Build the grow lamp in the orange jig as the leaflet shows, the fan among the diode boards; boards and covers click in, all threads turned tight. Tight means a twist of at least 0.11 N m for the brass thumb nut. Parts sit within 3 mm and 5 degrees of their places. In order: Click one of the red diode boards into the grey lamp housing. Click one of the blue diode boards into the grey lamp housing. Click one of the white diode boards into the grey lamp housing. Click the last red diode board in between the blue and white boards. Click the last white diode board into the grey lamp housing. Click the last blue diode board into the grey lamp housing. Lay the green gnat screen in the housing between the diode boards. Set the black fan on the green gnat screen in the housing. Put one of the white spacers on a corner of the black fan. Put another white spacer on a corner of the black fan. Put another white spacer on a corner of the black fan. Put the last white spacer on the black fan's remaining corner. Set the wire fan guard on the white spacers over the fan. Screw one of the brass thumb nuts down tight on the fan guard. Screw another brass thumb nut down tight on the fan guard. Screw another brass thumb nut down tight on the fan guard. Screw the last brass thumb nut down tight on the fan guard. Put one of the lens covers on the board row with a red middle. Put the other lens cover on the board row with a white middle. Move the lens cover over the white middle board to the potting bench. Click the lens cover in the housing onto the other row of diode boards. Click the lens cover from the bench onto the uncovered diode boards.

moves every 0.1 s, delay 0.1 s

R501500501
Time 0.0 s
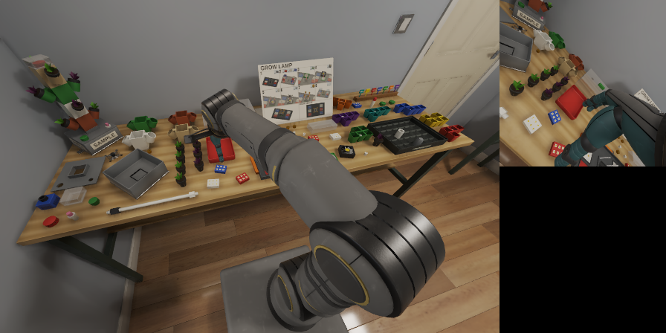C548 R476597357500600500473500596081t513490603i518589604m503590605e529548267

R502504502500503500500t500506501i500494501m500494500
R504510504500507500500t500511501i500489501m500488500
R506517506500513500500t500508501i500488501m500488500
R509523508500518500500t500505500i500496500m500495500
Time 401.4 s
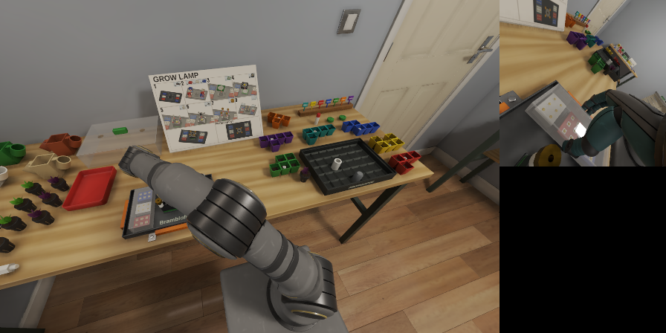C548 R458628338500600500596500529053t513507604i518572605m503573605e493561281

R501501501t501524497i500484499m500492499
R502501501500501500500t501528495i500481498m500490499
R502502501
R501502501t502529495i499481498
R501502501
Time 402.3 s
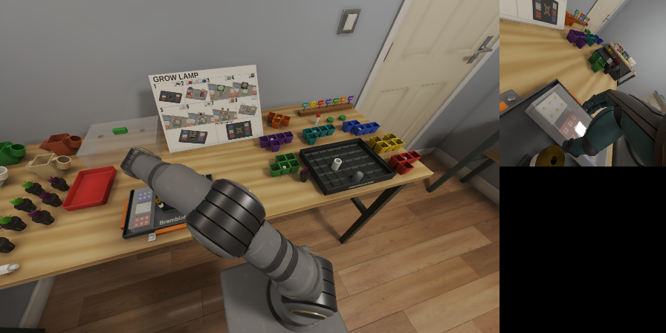C548 R458630338500600500596500528052t513508604i518572605m503573605e492561282

hold
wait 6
R501502501t503536491i499475496m500487498
R501503501t503538489i499474495m500486497
R501505500t503539489
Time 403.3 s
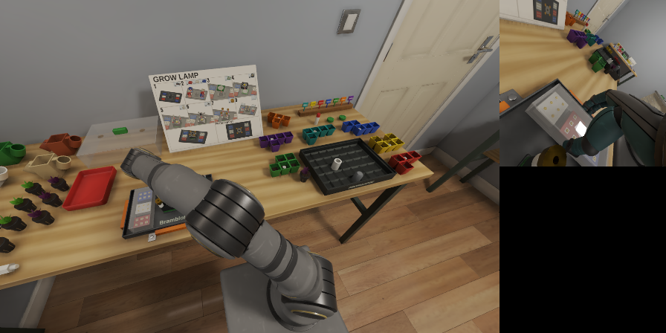C548 R458630339500600500596500528052t513508604i518572605m503572605e492561282

R501508500
R501510500
R501512500
R501514500
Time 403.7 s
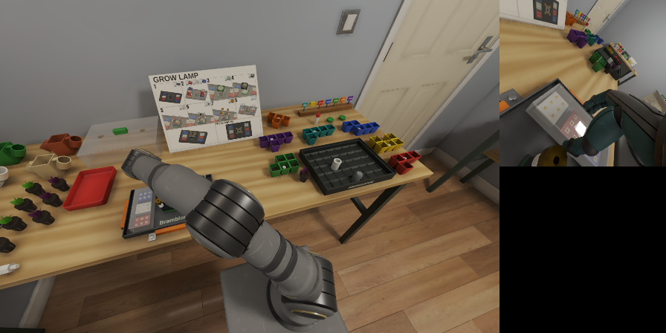C548 R458631339500600501596500528052t513508604i517571605m503572605e492561282

R500515500
R500515500
R500516500
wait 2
R500510500
R500504500
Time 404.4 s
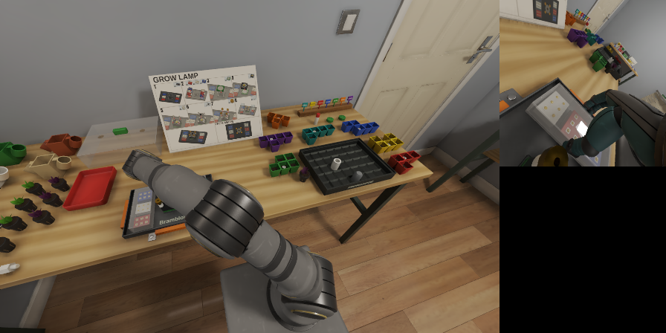C548 R458631339500600501596500528052t513507604i517571605m503571604e491561282

R500500500
R500498500
R500498500
R500498500
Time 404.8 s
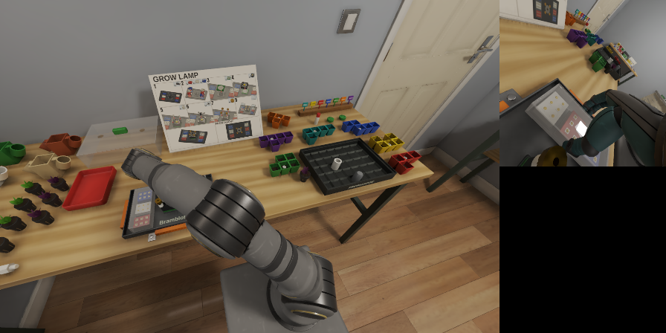C548 R458631338500600500596500528052t513507604i517571605m503572604e492561282

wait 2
R501500501t501521497i500487499m501493499
R502501502t500499500i500499500m500499500
Ri500501500m500501500
Rt500499500i500502500m500502500
R501499501t500499500i500502500m500503500
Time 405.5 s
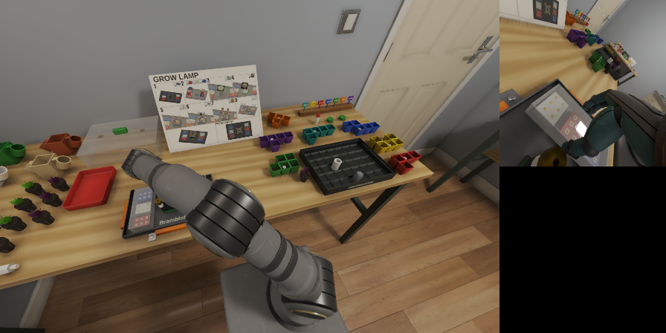C548 R458631339500600500596500528055t513504604i517572605m503572605e492561282

R501497501i500503500m500503500
R501487501t501492499i500508500m500508500
R501476501t500488499i500512500m500513500
R501463501t500489500i500511500
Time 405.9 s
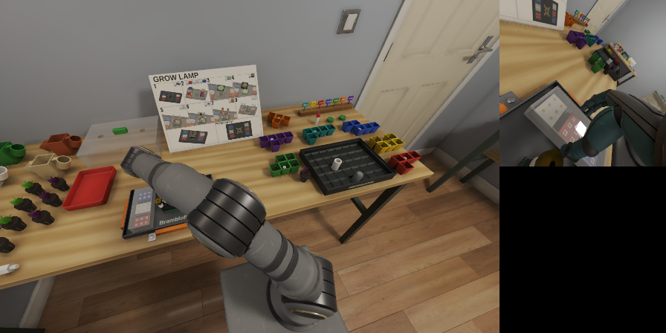C548 R458627339500600500596500528070t513498604i517581605m503581605e493560282

R501455500t500494500i500505500m501506500
R502450496t500499500m501500500
R504449491
R507453482t500501500
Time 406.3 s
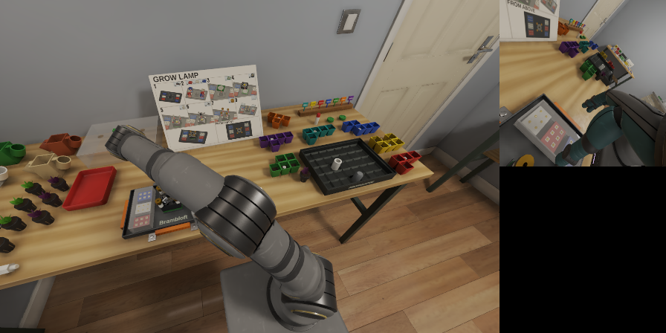C548 R459609337500600500596500528081t513492604i517586605m504586605e497558281

R508459475
R509469474
R507478478
R505488487
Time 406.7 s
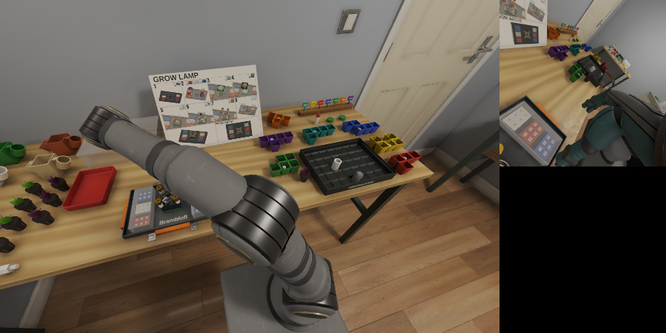C548 R461597328500600500596500528080t513493604i517586605m504585605e504554277

hold
hold
hold
hold
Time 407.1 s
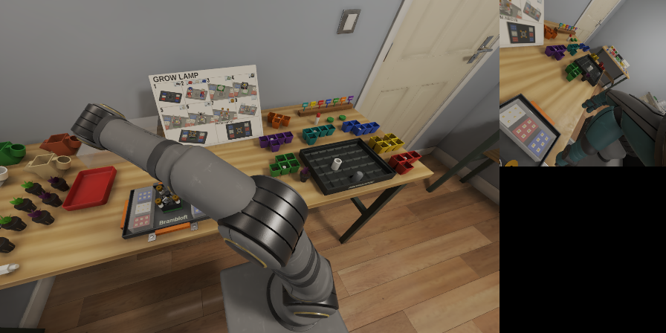C548 R462595327500600500596500528080t513493604i517586605m504585605e504553277

hold
hold
hold
hold
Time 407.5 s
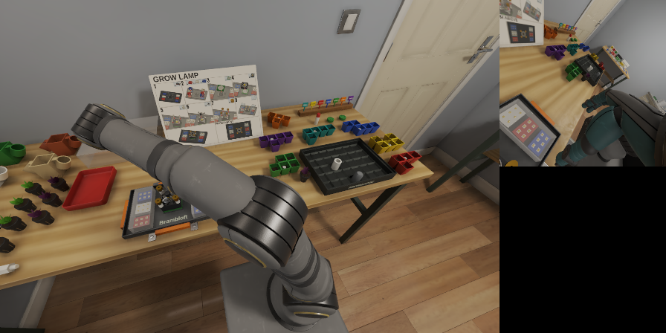C548 R462595327500600500596500528080t513493604i517586605m504585605e504553277

hold
hold
hold
hold
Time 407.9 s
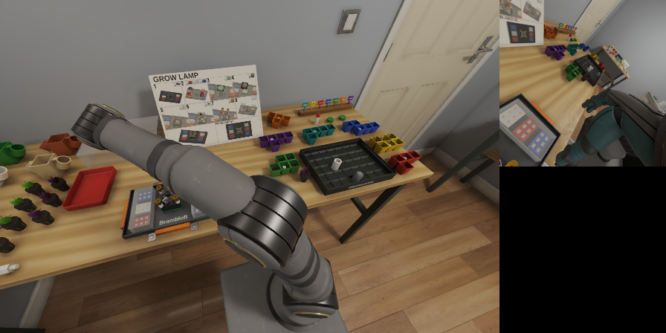C548 R462595327500600500596500528080t513493604i517586605m504585605e504553277

done
